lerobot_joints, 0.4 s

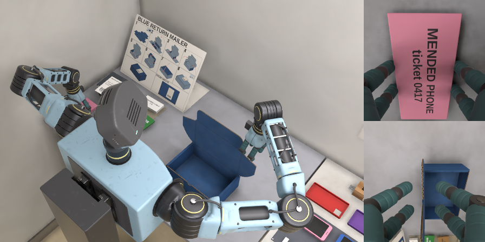R joints 79 50 -67 106 90 -101 -124, 463 -184 273, 1 10 -99, -100 2 0, 30, tips 19 -23 131, 19 23 131, -19 23 131, -19 -23 131. L joints 41 92 -82 77 103 -50 -109, 301 619 16, 0 0 -100, -1 100 0, 72, tips 19 44 131, 19 -44 131, -19 -44 131, -19 44 131. Torso joints 802. Base. Camera -309 -546 1410, 48 43 -77, 66 -75 0
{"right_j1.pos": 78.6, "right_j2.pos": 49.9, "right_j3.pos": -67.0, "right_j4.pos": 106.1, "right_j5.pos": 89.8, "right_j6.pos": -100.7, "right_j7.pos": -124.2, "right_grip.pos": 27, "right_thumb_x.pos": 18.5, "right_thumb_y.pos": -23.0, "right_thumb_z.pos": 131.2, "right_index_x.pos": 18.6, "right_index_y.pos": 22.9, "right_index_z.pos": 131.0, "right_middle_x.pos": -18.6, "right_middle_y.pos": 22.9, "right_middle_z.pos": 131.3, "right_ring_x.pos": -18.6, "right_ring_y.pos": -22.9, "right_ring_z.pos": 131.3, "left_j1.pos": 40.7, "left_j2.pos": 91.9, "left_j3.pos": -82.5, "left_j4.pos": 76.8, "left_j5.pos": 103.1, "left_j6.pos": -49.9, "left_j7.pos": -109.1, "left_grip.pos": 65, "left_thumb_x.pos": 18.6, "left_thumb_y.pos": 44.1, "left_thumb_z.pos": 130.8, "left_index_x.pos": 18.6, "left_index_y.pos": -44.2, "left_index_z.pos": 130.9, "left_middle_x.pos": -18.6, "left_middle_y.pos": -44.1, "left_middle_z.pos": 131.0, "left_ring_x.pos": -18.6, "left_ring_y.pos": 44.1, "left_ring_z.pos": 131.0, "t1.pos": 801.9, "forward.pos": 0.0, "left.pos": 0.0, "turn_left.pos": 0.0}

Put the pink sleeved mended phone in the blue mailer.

{"right_j1.pos": 78.5, "right_j2.pos": 50.1, "right_j3.pos": -66.9, "right_j4.pos": 106.2, "right_j5.pos": 89.9, "right_j6.pos": -100.6, "right_j7.pos": -124.2, "right_grip.pos": 26, "right_thumb_x.pos": 18.5, "right_thumb_y.pos": -22.3, "right_thumb_z.pos": 130.4, "right_index_x.pos": 18.6, "right_index_y.pos": 22.8, "right_index_z.pos": 131.1, "right_middle_x.pos": -18.6, "right_middle_y.pos": 22.7, "right_middle_z.pos": 130.6, "right_ring_x.pos": -18.6, "right_ring_y.pos": -22.7, "right_ring_z.pos": 130.6, "left_j1.pos": 41.8, "left_j2.pos": 95.4, "left_j3.pos": -80.8, "left_j4.pos": 80.1, "left_j5.pos": 103.2, "left_j6.pos": -52.5, "left_j7.pos": -108.4, "left_grip.pos": 51, "left_thumb_x.pos": 18.6, "left_thumb_y.pos": 35.2, "left_thumb_z.pos": 130.8, "left_index_x.pos": 18.6, "left_index_y.pos": -28.9, "left_index_z.pos": 130.1, "left_middle_x.pos": -18.6, "left_middle_y.pos": -29.3, "left_middle_z.pos": 130.8, "left_ring_x.pos": -18.6, "left_ring_y.pos": 29.1, "left_ring_z.pos": 130.8, "t1.pos": 802.0, "forward.pos": 0.2, "left.pos": 0.1, "turn_left.pos": 0.0}
